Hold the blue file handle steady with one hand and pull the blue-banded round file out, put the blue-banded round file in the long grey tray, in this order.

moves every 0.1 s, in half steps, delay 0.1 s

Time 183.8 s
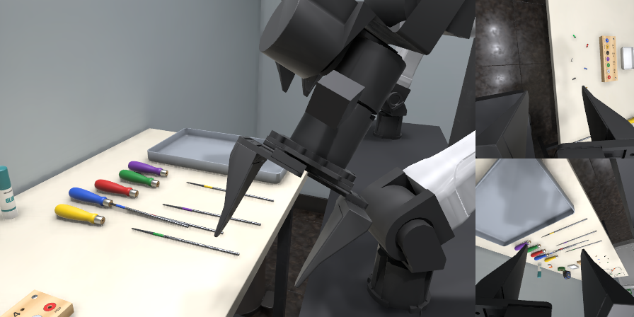C523 R532555462462587469553493416075 L505556315457587477412466534075

hold
R499500496498502500500 L494502507502498500500
R496500491494504499496 L487502520506494501497
R492498482490508500500 L472506541514486501500
R488496471484512500497 L457508562520478502497
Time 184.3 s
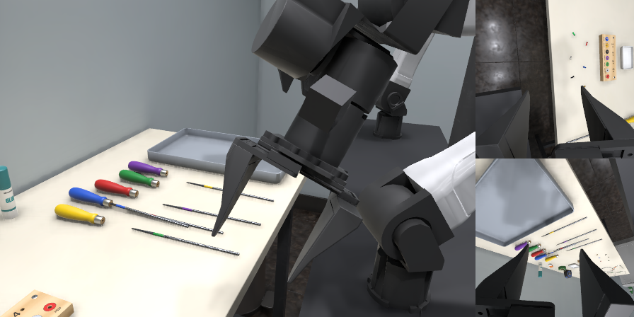C523 R532555461462586468552491415071 L503557318457588478411465530072

R484496462478518499500 L442510577526472504500
R482498453470522497495 L433512587530468505497
R479498446466526496500 L428516592532464505500
R478498444464528496496 L426522602532464503497
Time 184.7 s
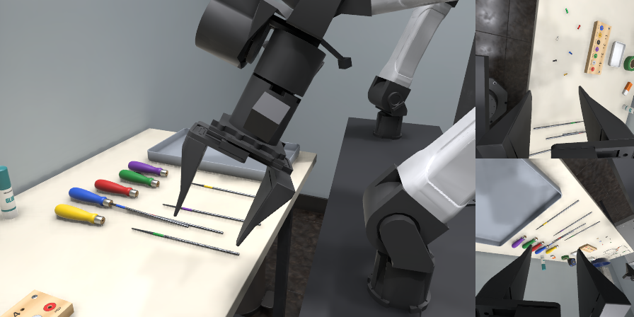C523 R529554453457580459540476412063 L491559333458590488409459506066

R475498439464528496500 L425524604534464504500
R474498441464528498495 L425524604534466504497
R475500439464528498500 L423524606534466504500
R477502437464528498496 L423526606534466504497
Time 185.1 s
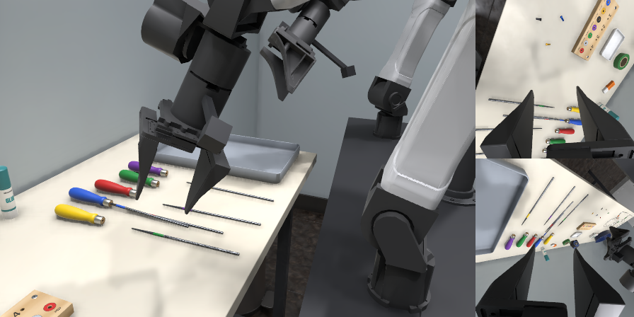C523 R524553442450570449522453414054 L476564353458591498413459474060

R477502437462528497500 L423528604534466504500
R474502441464528496496 L426528600532468503500
R474506443464528496500 L426528602534468504500
R474508441464528498495 L426532602534468504495
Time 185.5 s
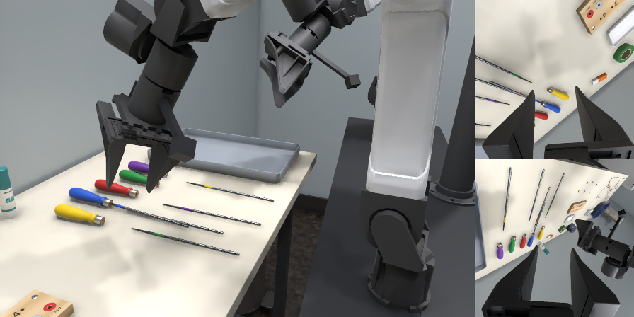C523 R519553430440557443505432427046 L460569373454589509423466446057

R478510442464528496500 L428536601534468504500
R478508442464528496496 L430538603532468503497
R478508444466528498500 L430538601532468503500
R479510448467526499500 L428536601534466504500
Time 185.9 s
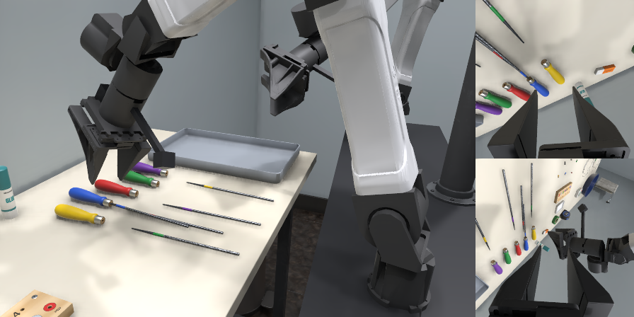C523 R514554418431544443490416447037 L445575393449584518439479423049

R480512454472524498500 L432534593532468503500
R482510461476520497497 L437530586528472502497
R486508470482514498500 L452526569522478501500
R492508480488510499500 L466520550516486502500
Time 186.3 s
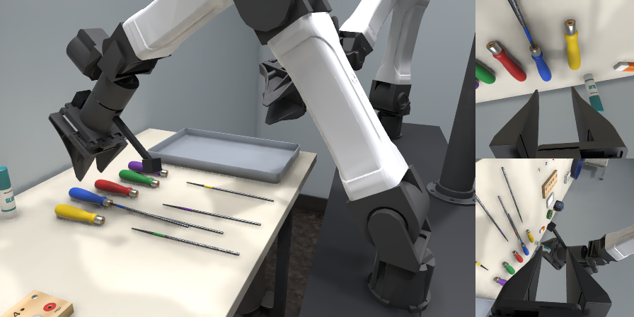C523 R510556409423535447482408466034 L432581410442578523457495410046

R496508489494506499500 L484514527508492500500
R499506494496502499500
hold
L497502503
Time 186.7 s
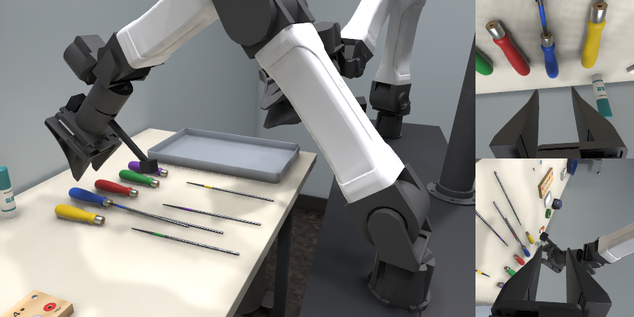C523 R509557407421533448481406471034 L429583414441577524462500407046

hold
hold
L495512505
L488524510498500500500
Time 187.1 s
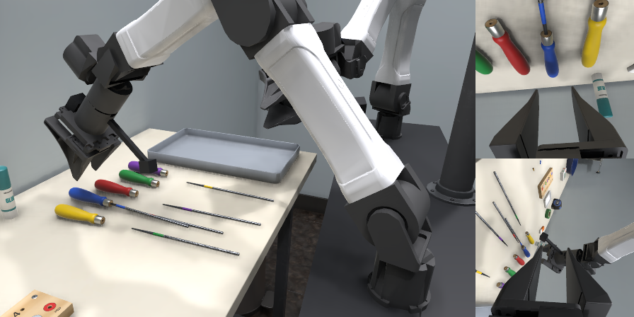C523 R509556407421532448481406471034 L428583415441577525462500407046

L482536514496500499500
L478546516497500497500
L478548514
L485546513
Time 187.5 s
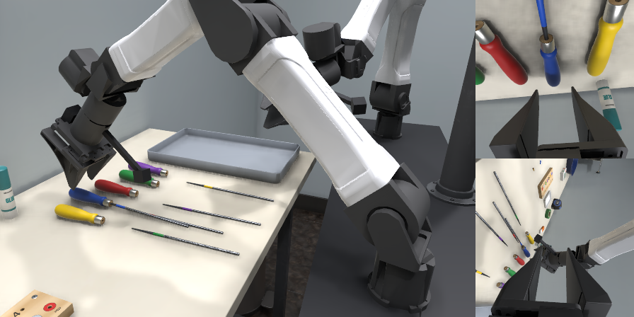C523 R509556407421532448481406471034 L424590417442578523462499407046

L492542510
L489536504
L495526505
hold
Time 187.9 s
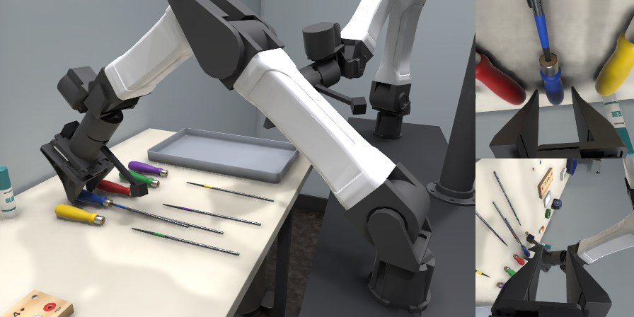C523 R509556407421532448481406471034 L423598418442578523462499407046

hold
hold
L500510500500502500460
L500510500500502500460
L502512500498500500463
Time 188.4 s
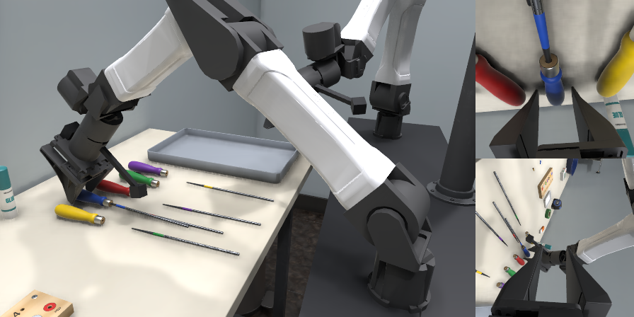C523 R509556407421532448481406471034 L422597418441577524462499408037

L502512498498500498500
L499506494
L504492499
L509474498496500499500
L514448493492500500500
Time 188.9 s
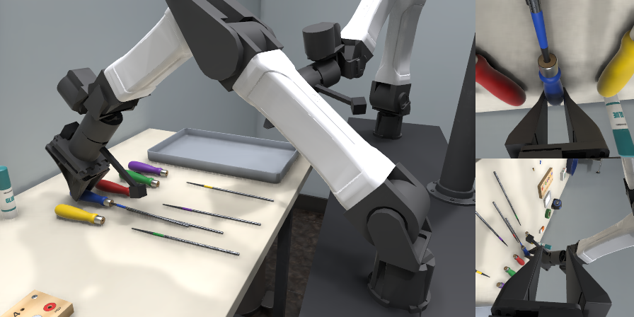C523 R509556407421533448481406471034 L423597419442578524461499408022

L518424494485500505500
L527414498475502511500
L537422500466502515500
L546434494456502515500
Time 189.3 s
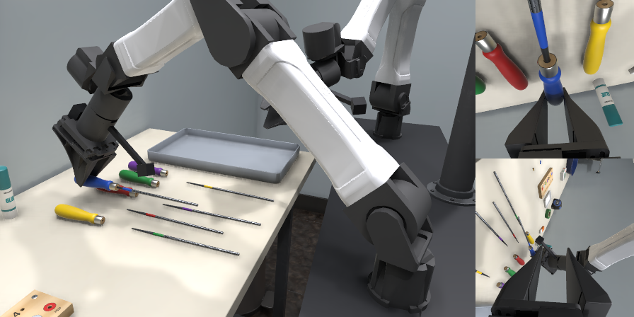C523 R509556407421533448481406471034 L428586416441580512461485409022

L552444489447502515500
L554450488446502514500
L554448488445500516500
L553448491445500516500
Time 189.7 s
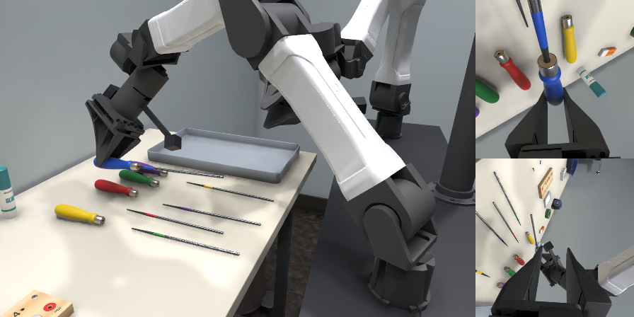C523 R509556407421533448481406471034 L439577415434574485463451421022

L553456493446502514500
L549464491450502511500
L541470491459500509500
L530476494472500508500
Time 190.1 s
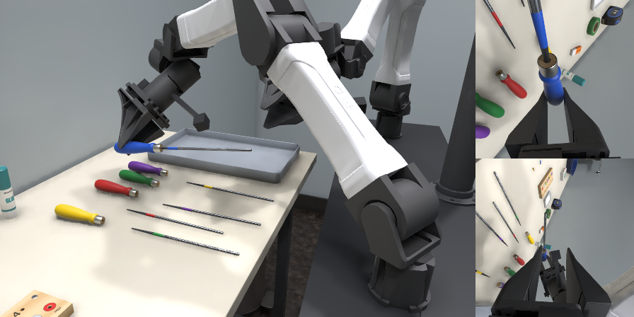C523 R509556407421533448481406471034 L449569413428559462468424444022

L517482496482500506500
L509488498489502504500
hold
hold
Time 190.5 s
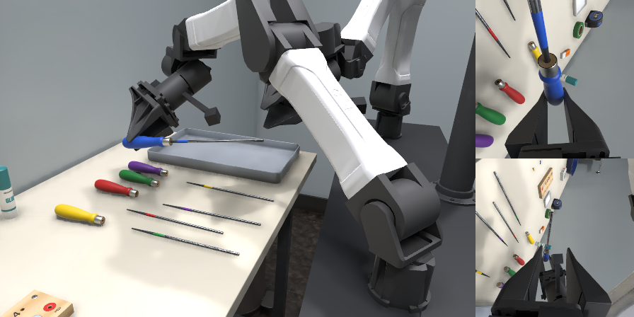C523 R509556407421533448481406471034 L452566413427552456470418452022

R498502498
R490508490500502500500
R480514479500504500496
R468520468500506500500
R461522463498508500500
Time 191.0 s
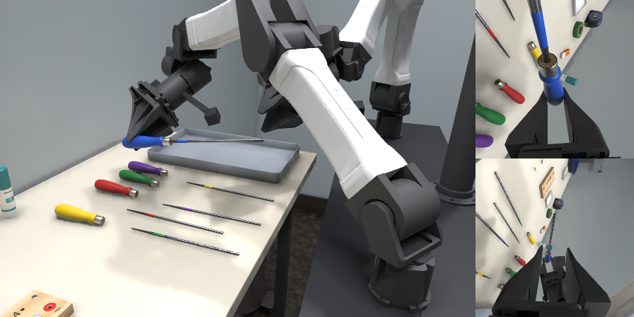C523 R508558405421533449480407470030 L452566413427552456470418452022

R461518465
R463514471
R468510478
R475508484
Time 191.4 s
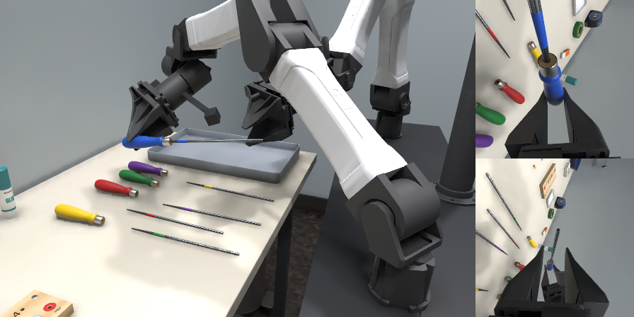C523 R500562399419534452478407471030 L452566413427552456470418452022

R484504490
hold
hold
hold
